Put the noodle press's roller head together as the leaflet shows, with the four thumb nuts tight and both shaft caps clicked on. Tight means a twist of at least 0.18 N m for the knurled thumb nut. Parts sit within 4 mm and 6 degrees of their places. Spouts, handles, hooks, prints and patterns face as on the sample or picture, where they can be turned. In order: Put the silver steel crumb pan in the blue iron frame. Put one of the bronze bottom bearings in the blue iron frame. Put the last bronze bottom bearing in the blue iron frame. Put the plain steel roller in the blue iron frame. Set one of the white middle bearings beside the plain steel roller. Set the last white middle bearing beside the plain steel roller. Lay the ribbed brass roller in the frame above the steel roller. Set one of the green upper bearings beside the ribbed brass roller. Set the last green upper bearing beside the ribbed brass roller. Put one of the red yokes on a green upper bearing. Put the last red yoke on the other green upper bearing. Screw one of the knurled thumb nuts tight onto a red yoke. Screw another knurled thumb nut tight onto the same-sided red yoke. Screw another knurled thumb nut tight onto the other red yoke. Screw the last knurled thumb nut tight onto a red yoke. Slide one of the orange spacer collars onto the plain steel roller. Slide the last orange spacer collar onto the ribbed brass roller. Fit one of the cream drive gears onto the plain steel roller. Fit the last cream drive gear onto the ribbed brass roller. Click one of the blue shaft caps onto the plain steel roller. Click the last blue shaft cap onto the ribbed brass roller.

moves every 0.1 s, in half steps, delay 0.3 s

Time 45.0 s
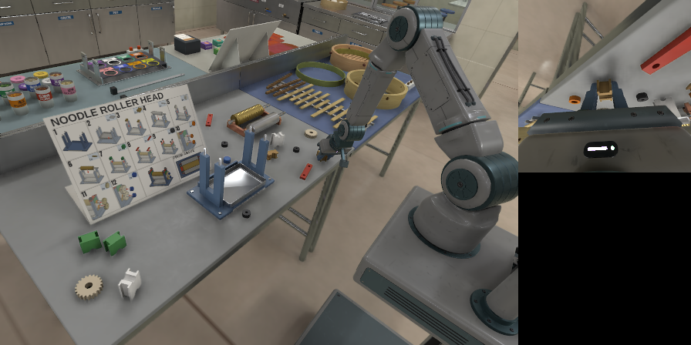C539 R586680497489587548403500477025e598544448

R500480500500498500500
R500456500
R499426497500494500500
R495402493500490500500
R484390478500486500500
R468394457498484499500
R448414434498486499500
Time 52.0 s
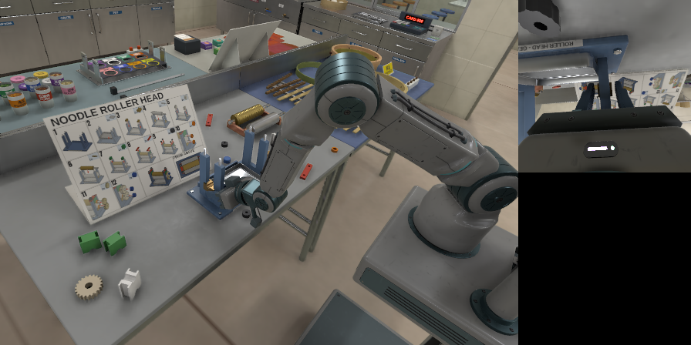C539 R487668424436553555435500424037e542554369

R552478459493500492500
R561488468486500484500
R565502482482500478500
R567514514480500477500
R569522541479500476500
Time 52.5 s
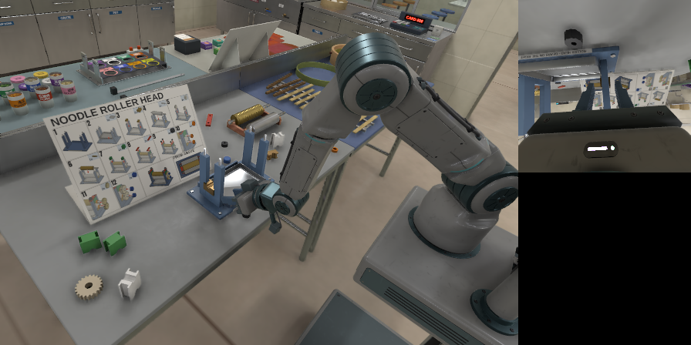C539 R500662414438558553435500424037e548544364

R570526556479502476500
R564528555479500476500
R535538547480500474500
R502544541480500477500
R480540535485500481500
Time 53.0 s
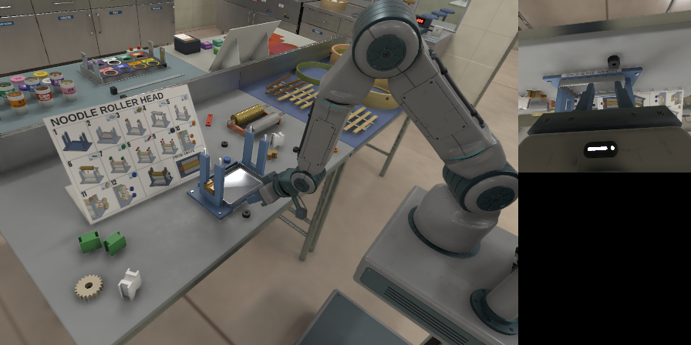C539 R521668422456581538434500425037e556534383

R472528528489500486500
R478514518
R486506511
R491500509
R492500507
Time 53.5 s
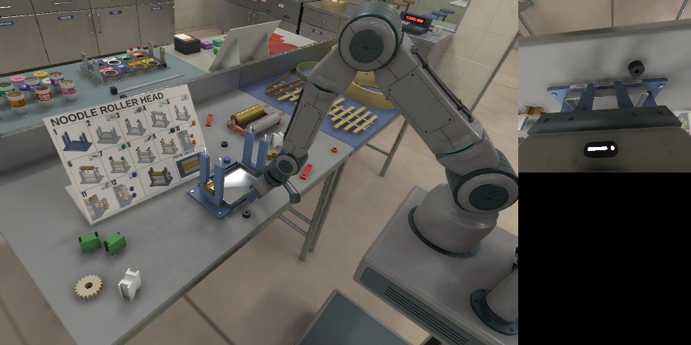C539 R517677431469591528434500425037e554539395

R492500507
R492500507
R492500507
R493500505
R496500504
